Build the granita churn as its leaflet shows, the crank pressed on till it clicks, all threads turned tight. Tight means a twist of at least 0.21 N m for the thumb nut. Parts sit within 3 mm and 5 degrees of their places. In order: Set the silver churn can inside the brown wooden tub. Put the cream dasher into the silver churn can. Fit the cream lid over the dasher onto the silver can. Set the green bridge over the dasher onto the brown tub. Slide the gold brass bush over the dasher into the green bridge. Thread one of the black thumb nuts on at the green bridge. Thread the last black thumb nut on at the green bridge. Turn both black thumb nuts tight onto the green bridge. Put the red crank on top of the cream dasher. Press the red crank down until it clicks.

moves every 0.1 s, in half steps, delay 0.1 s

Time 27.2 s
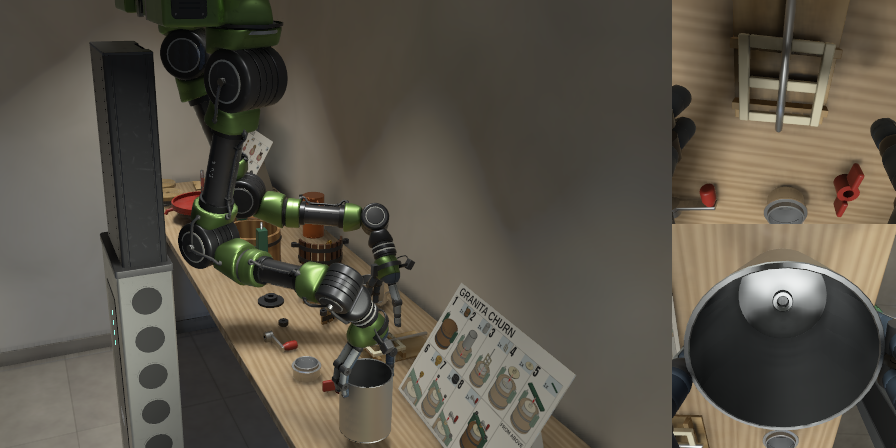C520 R518699558500600501416500445102t500439646i512558647m488558647e432640598 L534710655499600500543500410121t500569645i512431647m488431647e441640679

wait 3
R498496500
hold
hold
L498498502
hold
hold
L496528504
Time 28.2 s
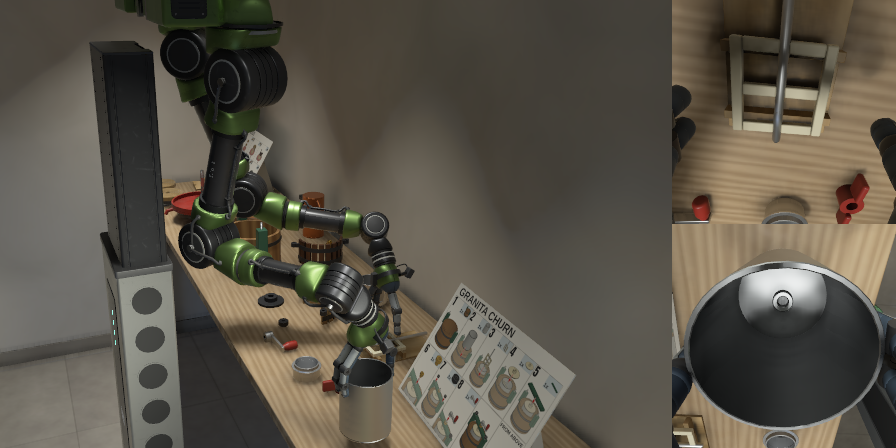C520 R518699558500600501416500445102t500439646i512558647m488558647e432640598 L534714655500600500543500410121t500569645i512431647m488431647e442639678

L496556506502502500500
L494578508
L496584506
L496574504
L498558502
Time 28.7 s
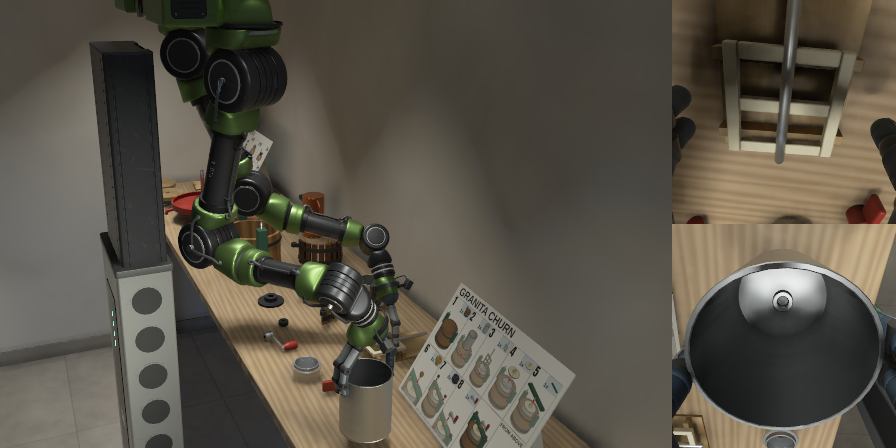C520 R518699558500600501416500445102t500439646i512558647m488558647e432640598 L533725656500600500542501409121t500569645i512431647m488431647e446638678

L496536502
hold
hold
L498500500t500496500i500504500m500504500
Lt500495500i500505500m500505500
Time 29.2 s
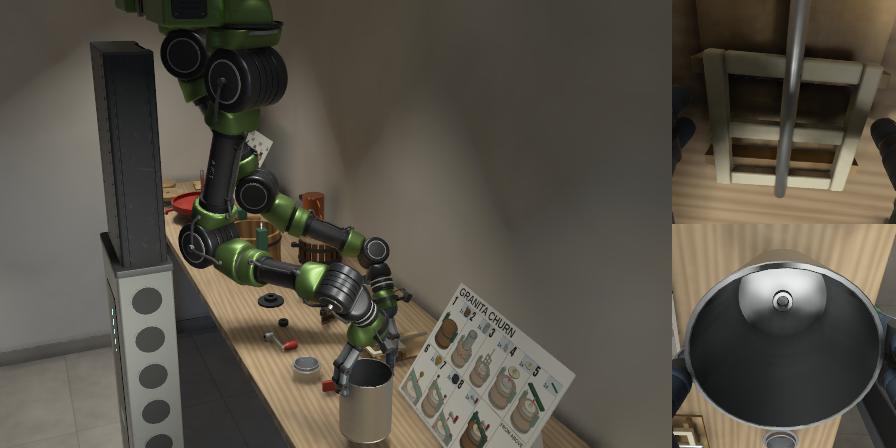C520 R518699558500600501416500445102t500439646i512558647m488558647e432640598 L533733656500600500542501409121t500569645i512431647m488431647e449636678

Lt500495500i500505500m500505500
Lt500495500i500505500m500505500
Lt500495500i500505500m500505500
Lt500495500i500505500m500505500
Lt500495500i500505500m500505500
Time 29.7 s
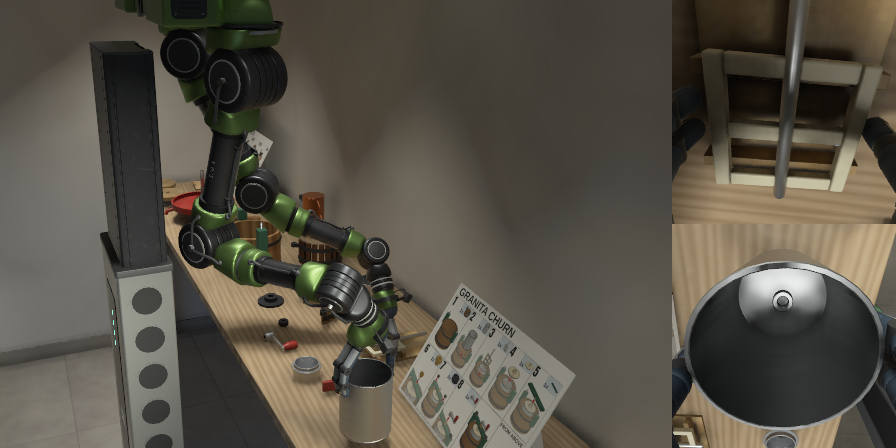C520 R518699558500600501416500445102t500439646i512558647m488558647e432640598 L533733656500600500542501409105t500562646i512439647m488439647e450636678

Lt500495500i500505500m500505500
Lt500495500i500505500m500505500
Lt500495500i500505500m500505500
Li500503500m500503500
Lt500487501i500509501m500509501
Lt500479500i500516501m500516501
Lt500477500i500518501m500518501
Lt500476499i500520500m500519500
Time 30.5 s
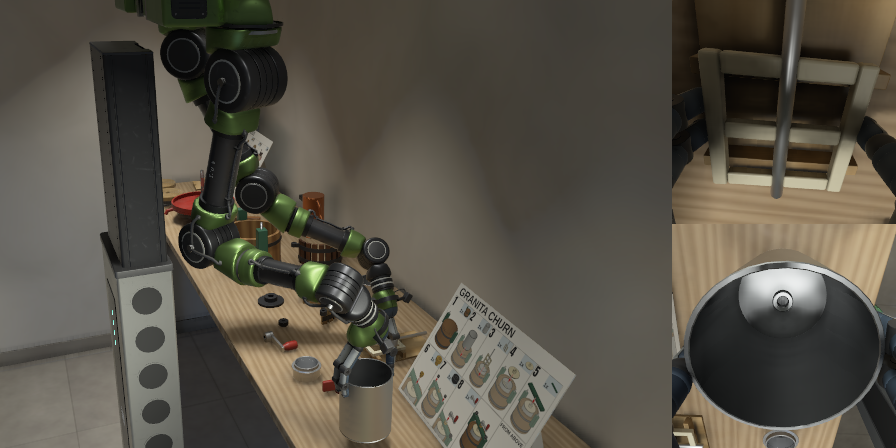C520 R518699558500600501416500445102t500439646i512558647m488558647e432640598 L533733656500600500542501409092t500554645i512445647m488445647e450636678

Lm500520500
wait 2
R498464500 L498468500
R498430500 L498434500
R498392504 L498400500
R496372510500498500500 L496378502
R498364528498492500500 L496364504500500498500
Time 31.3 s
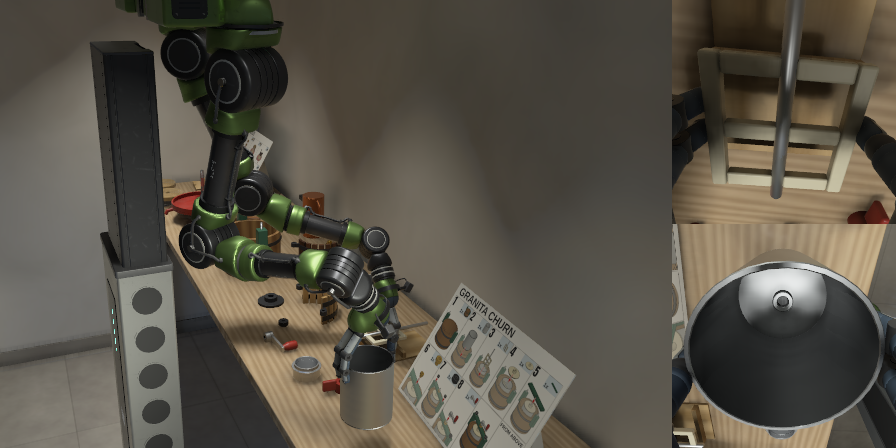C520 R518689558500600501416500445102t500439646i512558647m488558647e432640598 L534723656500600500542500409092t500554645i512445647m488445647e445638678

R501370552498484502500 L494358508500500496500
R503392584498474502500 L488362526498504490500
R505418610500466502500 L483372550496510480500
R506446630500458500500 L471396582496516468500
R506466642500454500500 L461422608495520456500
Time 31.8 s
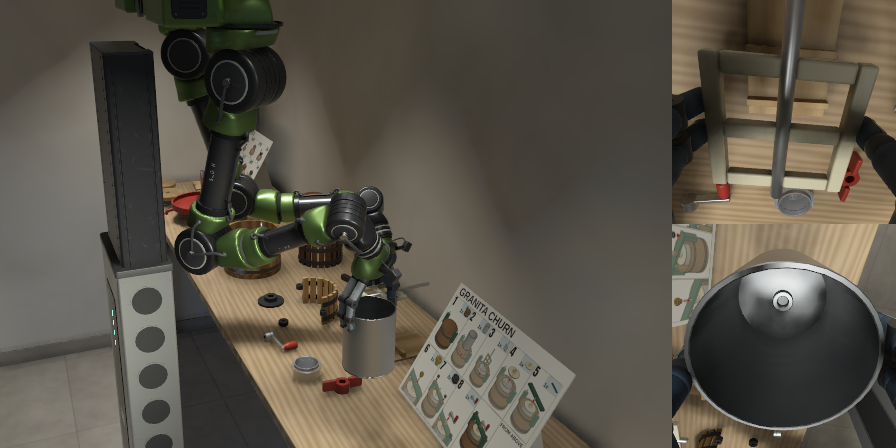C520 R519667572499600499425499434102t500439646i512558647m488558647e431641592 L532696660507600499539496408092t500554645i512445647m488445647e436641680

R506478648500452498500 L452444627497518450500
R508484650500450496500 L448458633497516446500
R508486650500452494500 L446464635501510446500
R506488650502454494500 L446468633503506446500
R506488650502458494500 L444468633507502446500
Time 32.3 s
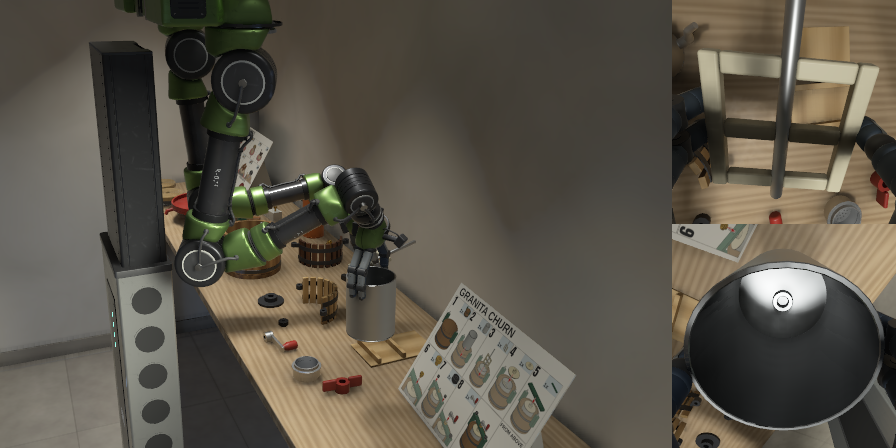C520 R521663601501600497450498413102t500439646i512558647m488558647e432642580 L524685686540591494525483405092t500554645i512445647m488445647e416645683

R504488648504462494500 L442468631509498446500
R504488650504464494500 L440468631513494446500
R502488650506468494500 L440470631515490446500
R500488650506472496500 L440470629519486446500
R500488648506476496500 L438472629521482448500
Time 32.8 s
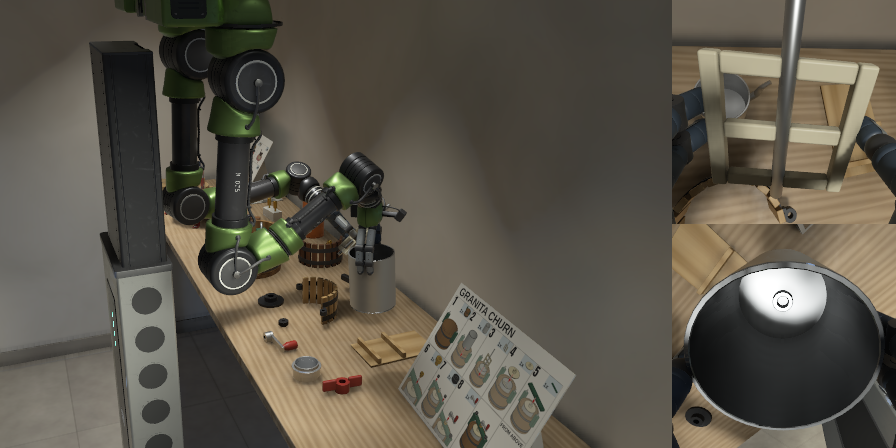C520 R522661630506600499474501404102t500439646i512558647m488558647e446644575 L514679712571571501520481404092t500554645i512445647m488445647e403644676

R498486648506478498500 L438472627523480448500
R498486648506482498500 L436472627525478448500
R496486648504484500500 L434470625529476448500
R494486648504488500500 L432472625533474448500
R492484648502490502500 L431472623535474448500
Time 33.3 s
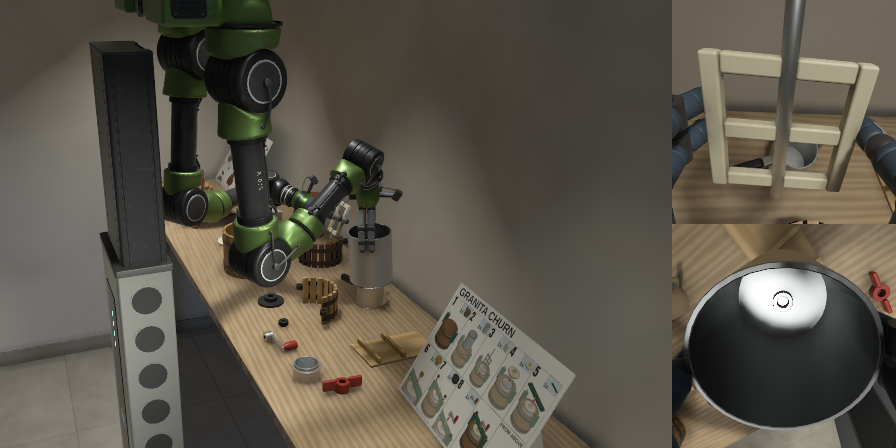C520 R522659659507600502487503401102t500439646i512558647m488558647e461645585 L502673738590539521528488405092t500554645i512445647m488445647e403644669

R492484648502492502500 L431472617537474450500
R492484648500494504500 L439474603535476458500
R490484646498496504500 L449478583530480466500
R490482646496498506500 L467486550520486478500
R488482640496500506500 L480490524
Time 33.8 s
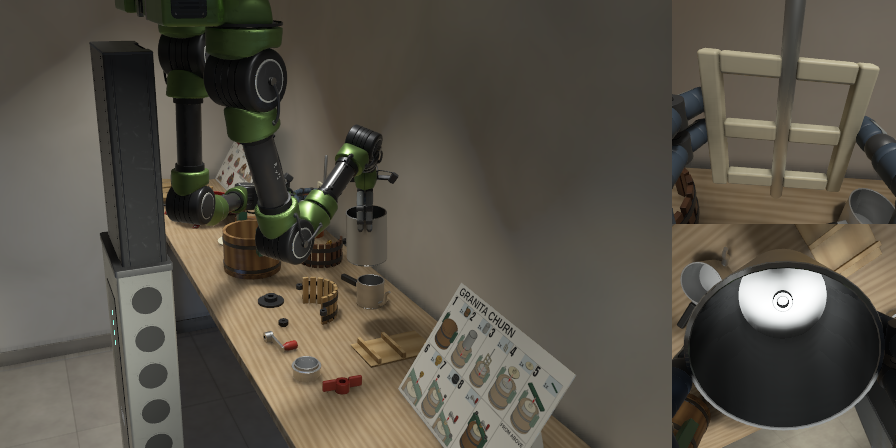C520 R521656689504600502491502400102t500439646i512558647m488558647e473640604 L490667760592504540540499408092t500554645i512445647m488445647e408644672

R489482622496500506500
R489486598496502504500 L496496500
R493488560
R496492530498500502500
R498494508
